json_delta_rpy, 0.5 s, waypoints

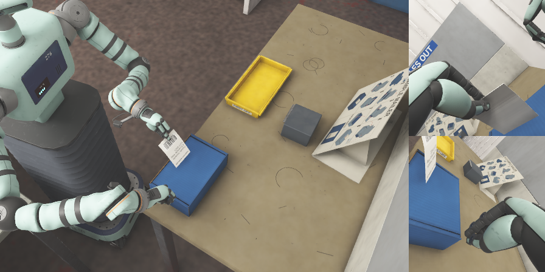R 593 -213 1057, 14 16 -98, 63 75 21, 0, tips 11 38 103, 19 44 106, 3 43 105. L 517 -22 1094, 65 -15 -74, -73 16 -67, 0, tips 13 -33 104, 14 -42 105, 5 -38 54. Base. Camera 860 -593 2063, -20 53 -83, 93 36 0

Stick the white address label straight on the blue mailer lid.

{"right": {"position": {"x": 0.6, "y": 0.1, "z": -0.3}, "thumb": {"thumb_x": 0.0, "thumb_y": 1.0, "thumb_z": -1.0}, "index": {"index_x": -1.1, "index_y": -2.5, "index_z": -0.7}, "middle": {"middle_x": 0.4, "middle_y": -0.4, "middle_z": -0.8}}, "left": {"position": {"x": 85.4, "y": -14.1, "z": -16.7}, "rotation": {"roll": -5.8, "pitch": 1.2, "yaw": 4.4}, "thumb": {"thumb_x": 2.4, "thumb_y": -6.6, "thumb_z": -2.0}, "index": {"index_x": 0.3, "index_y": 2.9, "index_z": -1.3}, "middle": {"middle_x": 0.0, "middle_y": 0.0, "middle_z": -0.1}}, "base": {"forward": -0.1, "left": 0.1, "turn_left": 0.0}}
